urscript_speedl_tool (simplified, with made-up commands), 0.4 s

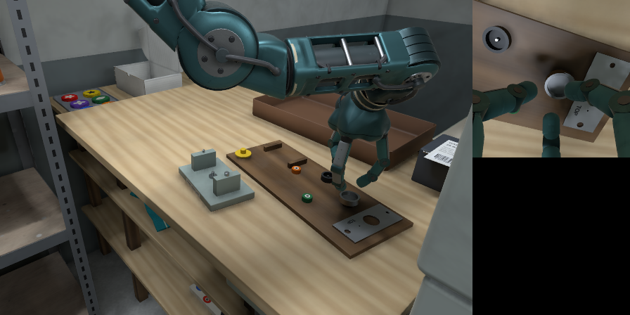R 211 343 558, 0 100 0, 33 0 -94, 32, tips 0 -25 152, 21 12 152, -21 12 152. Base. Camera 407, 1 48 88, 100 -2 0

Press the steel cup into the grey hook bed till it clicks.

speedl(in_tool([0.003, 0.007, 0.003, 0.00, 0.00, 0.00]), a=5)
rq_move(199)
set_thumb([0.000, 0.000, 0.000])
set_index([0.000, 0.000, 0.000])
set_middle([0.000, 0.000, 0.000])
set_base([0.000, 0.000, 0.000])
